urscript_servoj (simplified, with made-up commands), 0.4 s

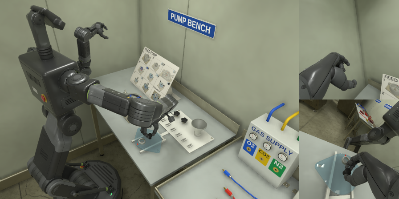R joints 92 82 -118 98 -65 90 46, 246 -438 55, -1 0 -100, -82 57 1, 16, tips 15 30 124, 24 60 125, 6 63 125, -10 40 59, -21 40 54. L joints 54 3 -29 132 -34 -115 49, 468 159 429, 77 0 -64, -49 -64 -59, 34, tips 15 -13 124, 15 -81 126, 6 -43 74, -10 -41 66, -21 -39 60. Torso joints 388. Base. Camera -375 -1004 910, 60 55 -59, 68 -74 0
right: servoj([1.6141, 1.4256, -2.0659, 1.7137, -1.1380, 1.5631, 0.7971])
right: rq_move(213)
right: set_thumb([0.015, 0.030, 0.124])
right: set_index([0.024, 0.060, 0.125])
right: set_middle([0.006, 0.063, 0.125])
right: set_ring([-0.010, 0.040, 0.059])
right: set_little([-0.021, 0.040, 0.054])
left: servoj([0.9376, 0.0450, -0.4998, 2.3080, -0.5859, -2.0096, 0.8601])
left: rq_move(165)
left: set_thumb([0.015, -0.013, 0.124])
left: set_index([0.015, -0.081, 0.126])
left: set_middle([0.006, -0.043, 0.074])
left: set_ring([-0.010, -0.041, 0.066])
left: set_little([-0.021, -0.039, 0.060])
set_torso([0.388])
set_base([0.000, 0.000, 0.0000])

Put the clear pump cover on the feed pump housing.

right: servoj([1.6660, 1.4241, -2.0204, 1.7714, -1.1503, 1.6682, 0.8064])
right: rq_move(251)
right: set_thumb([0.018, 0.060, 0.112])
right: set_index([0.021, 0.046, 0.120])
right: set_middle([0.005, 0.049, 0.119])
right: set_ring([-0.010, 0.042, 0.057])
right: set_little([-0.021, 0.041, 0.052])
left: servoj([0.9337, 0.0466, -0.4996, 2.3096, -0.5855, -2.0074, 0.8617])
left: rq_move(166)
left: set_little([-0.021, -0.039, 0.059])
set_torso([0.389])
set_base([0.000, 0.000, -0.0001])
